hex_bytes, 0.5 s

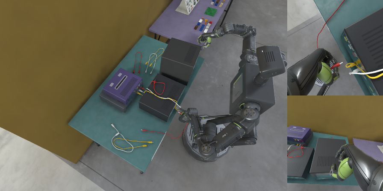R 453 977 1037, -30 91 -30, -69 1 72, 11, tips 17 29 106, 17 66 108, 6 44 74, -10 40 66, -21 39 59. L 313 1313 602, 14 68 72, 38 -71 59, 1, tips 18 -34 106, 19 -55 109, 7 -45 63, -10 -43 56, -22 -42 51. Base. Camera 1391, 0 86 51, 100 0 0

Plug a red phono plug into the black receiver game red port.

800800800800800800E2A8008008008008008008008008008008008008008008009027D182E800800800FFF800800800800800800800800800800800800800800800800800800
